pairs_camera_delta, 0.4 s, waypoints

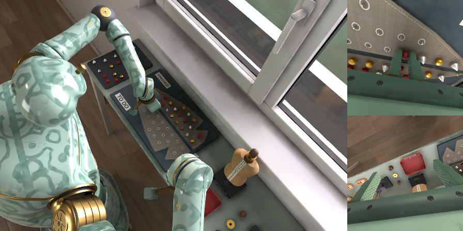R 19 227 740, -8 49 87, -44 -80 42, 110. L -90 -30 1201, 11 36 93, -60 -72 35, 14. Base. Camera 1847, 7 -49 -87

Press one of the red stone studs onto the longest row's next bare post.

R: position x=+0 y=+0 z=+0 | L: position x=-1 y=-3 z=-4 rotation rx=+0.0 ry=+0.2 rz=+0.5 grip=+11 | base forward=+0 left=+0 turn_left=+0.0
